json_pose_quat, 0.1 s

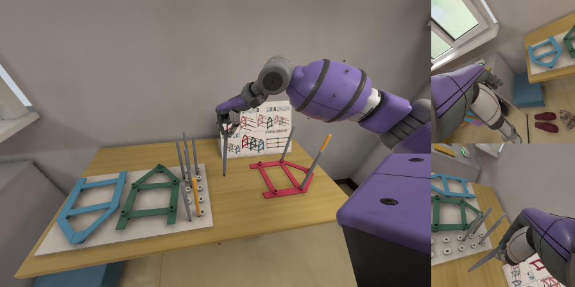R 469 -313 308, 4 1 -100, 93 36 4, 1, tips 15 36 124, 16 58 125, 7 44 65, -10 41 57. L 295 456 366, 0 0 -100, -100 0 0, 96, tips 15 12 123, 21 -106 124, 4 -106 125, -13 -107 122. Base. Head -34 38. Camera 139 -48 591, 65 -44 -62, -56 -83 0
{"right": {"position": [0.469, -0.313, 0.308], "rotation": [0.012, 0.565, 0.825, 0.015], "gripper": 0.001, "thumb": [0.015, 0.036, 0.124], "index": [0.016, 0.058, 0.125], "middle": [0.007, 0.044, 0.065], "ring": [-0.010, 0.041, 0.057]}, "left": {"position": [0.295, 0.456, 0.366], "rotation": [0.000, 0.707, -0.708, 0.002], "gripper": 0.096, "thumb": [0.015, 0.012, 0.123], "index": [0.021, -0.106, 0.124], "middle": [0.004, -0.106, 0.125], "ring": [-0.013, -0.107, 0.122]}, "base": [0.000, 0.000, 0.000], "head": [-0.593, 0.663]}

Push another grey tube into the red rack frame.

{"right": {"position": [0.472, -0.368, 0.309], "rotation": [0.012, 0.613, 0.790, 0.014], "gripper": 0.000, "thumb": [0.016, 0.046, 0.121], "index": [0.018, 0.047, 0.121], "middle": [0.007, 0.044, 0.063], "ring": [-0.010, 0.042, 0.056]}}
